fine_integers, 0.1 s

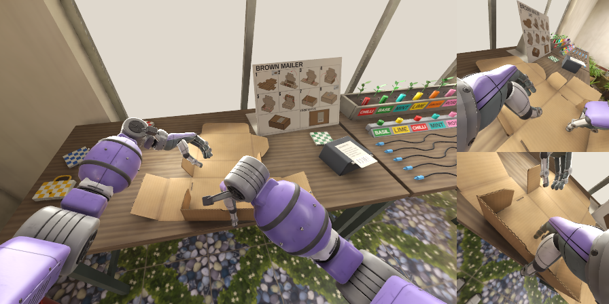R 418 -10 30, -26 -6 -96, 93 24 -26, 52, tips 15 4 125, 15 97 125, 6 44 69, -10 40 61. L 576 77 88, -39 -65 -65, -87 49 3, 38, tips 15 -20 124, 21 -73 125, 4 -73 125, -13 -74 122. Base. Head -1 45. Camera 161 -1 531, 71 -1 -71, -1 -100 0
41794,-954,2959,-18093,-23370,3029,5183,1505,363,12545,1540,9696,12509,602,4395,6861,-983,4031,6060,57600,7677,8812,11834,-20080,5146,3786,1522,-2011,12404,2067,-7305,12510,410,-7289,12544,-1282,-7356,12178,0,0,0,-104,7834

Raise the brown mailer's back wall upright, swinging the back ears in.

41247,-1303,1769,-17947,-23100,3699,3515,1533,739,12560,1545,8405,12603,602,4396,6560,-983,4082,5854,58392,8241,9022,12554,-18353,5622,3812,1534,-1987,12405,2064,-7324,12513,413,-7300,12541,-1284,-7336,12174,3,-15,-1,-97,7834
